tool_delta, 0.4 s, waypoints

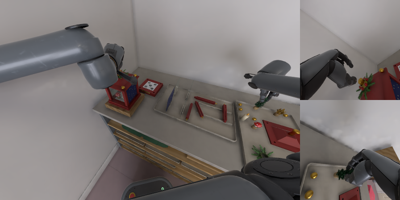R 668 420 408, 16 94 -30, 88 0 47, 12, tips 17 31 123, 25 60 124, 6 58 125, -13 41 60. L -142 212 432, -24 72 66, -13 64 -75, 17, tips 17 -23 124, 25 -69 125, 6 -44 75, -13 -40 67. Base. Camera 516, 0 72 69, 100 0 0

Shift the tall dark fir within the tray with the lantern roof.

R507498510500500500488t500506499i500499500m500497499r500500499 L500500500500500500499t500500499i500500500m500500500r500501500 B500500500
